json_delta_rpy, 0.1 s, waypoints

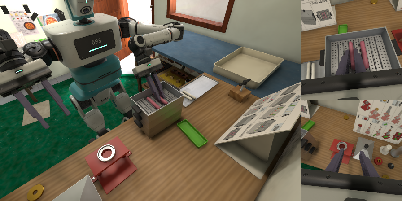R 449 -316 271, 66 7 -74, 10 -99 0, 52. L 509 71 143, 64 -8 -77, -13 -99 0, 15. Base. Camera 858 -307 600, -54 49 -68, 69 72 -3

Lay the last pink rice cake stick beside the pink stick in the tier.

{"right": {"position": {"x": 0.1, "y": -0.2, "z": -0.2}, "rotation": {"roll": -0.2, "pitch": -0.4, "yaw": 0.5}}, "left": {"position": {"x": 0.4, "y": 0.1, "z": -1.5}, "rotation": {"roll": 0.0, "pitch": 0.0, "yaw": -0.1}, "grip": 0.19}}
